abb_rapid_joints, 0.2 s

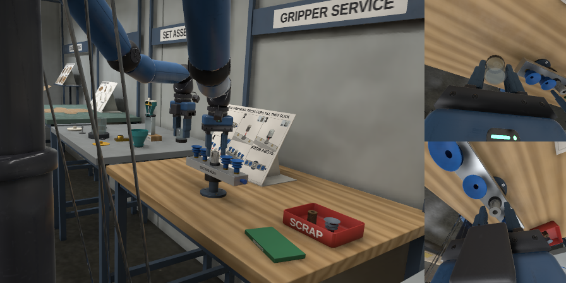R joints -28 36 52 0 -88 -16, 578 44 143, 0 0 -100, 69 -72 0, 39. L joints 4 41 48 0 -89 167, 663 254 169, 0 0 -100, -16 -99 0, 42. Torso joints 841. Base. Camera -384 -557 387, 83 53 -18, 55 -84 5
T_ROB_R: MoveAbsJ [-27.6,36.4,51.6,-0.1,-88.1,-16.3], vmax, fine, tool0;
T_ROB_R: g_MoveTo 39.1;
T_ROB_L: MoveAbsJ [3.7,41.1,47.7,-0.2,-88.8,167.3], vmax, fine, tool0;
T_ROB_L: g_MoveTo 42.0;
Set_torso [841.4];
Set_base [0.0,0.0,0.0];

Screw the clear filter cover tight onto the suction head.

T_ROB_R: MoveAbsJ [-26.0,32.2,62.8,0.0,-95.1,-17.8], vmax, fine, tool0;
T_ROB_L: MoveAbsJ [1.8,38.9,52.5,-0.2,-91.3,166.5], vmax, fine, tool0;
T_ROB_L: g_MoveTo 30.3;
